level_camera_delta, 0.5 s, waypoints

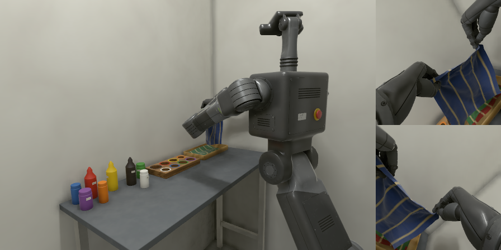R 231 144 1573, -42 87 27, -73 -50 47, 0, tips 10 50 122, 22 45 124, 0 54 128, -13 47 122, -28 49 110. L 126 157 1436, -24 87 42, 45 49 -75, 0, tips 15 -54 119, 21 -58 126, 3 -52 124, -13 -49 122, -27 -51 109. Base. Camera 448, 0 16 99, 100 3 0

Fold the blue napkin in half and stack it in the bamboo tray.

R497507503t509526485i497485492m505485493r500501500l500500500 L499521502t504484491i498521491m501506497r500500500l500500500 B500500500
